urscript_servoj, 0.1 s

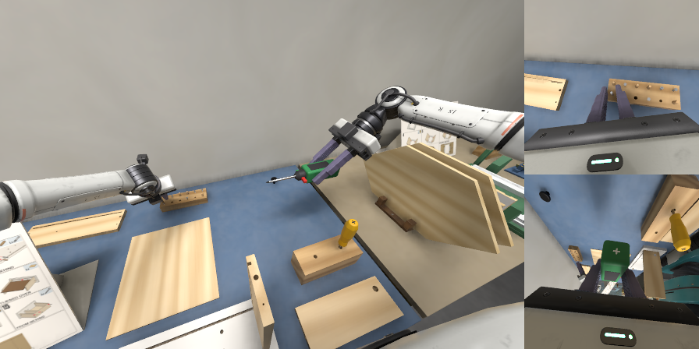R joints 100 68 -100 82 -42 80 -81, 480 -285 244, 0 71 -71, -100 0 0, 42. L joints 92 19 -124 64 -112 47 -101, 713 206 64, 57 15 -81, 25 -97 0, 20. Torso joints 388. Base. Camera 152 -26 567, 73 -23 -64, -30 -95 0
servoj([1.7373, 1.1815, -1.7512, 1.4296, -0.7293, 1.3907, -1.4143]) # right
rq_move(172) # right
servoj([1.6089, 0.3241, -2.1659, 1.1103, -1.9617, 0.8116, -1.7649]) # left
rq_move(215) # left
set_torso([0.388])
set_base([0.000, 0.000, 0.0000])

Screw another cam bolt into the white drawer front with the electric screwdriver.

servoj([1.7384, 1.1824, -1.7505, 1.4299, -0.7287, 1.3920, -1.4136]) # right
rq_move(192) # right
servoj([1.6075, 0.3230, -2.1661, 1.1080, -1.9631, 0.8104, -1.7643]) # left
rq_move(255) # left
